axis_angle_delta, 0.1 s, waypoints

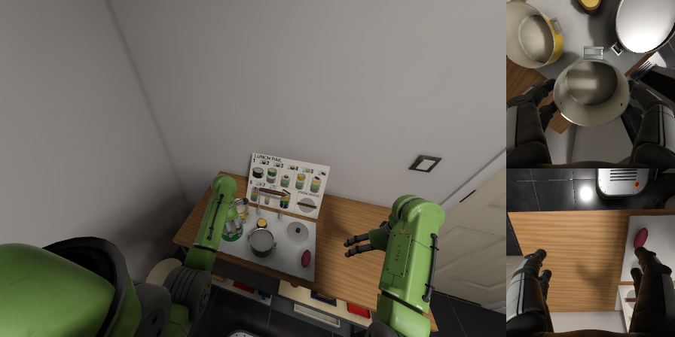R 467 -294 218, 0 0 -100, 0 100 0, 126, tips 18 -74 147, 18 74 147, -18 74 147, -18 -74 147. L 477 242 141, 0 0 -100, -75 -66 0, 100, tips 19 60 148, 18 -56 147, -18 -56 147, -18 58 147. Base. Camera 114 25 829, 72 22 -65, 29 -96 0

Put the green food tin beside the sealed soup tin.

right position: 0.0 0.0 0.0; rotation: 0.19 -0.98 -0.01 0.1; index: 0.0 0.0 0.0; middle: 0.0 0.0 0.0
left position: 0.5 -4.3 1.2; rotation: -0.03 0.00 -1.00 13.7; gripper: 8.5; thumb: 0.0 -0.5 0.1; index: 0.0 1.4 0.1; middle: 0.0 1.4 0.1; ring: 0.0 -1.7 0.1
base: 0.0 0.0 0.0
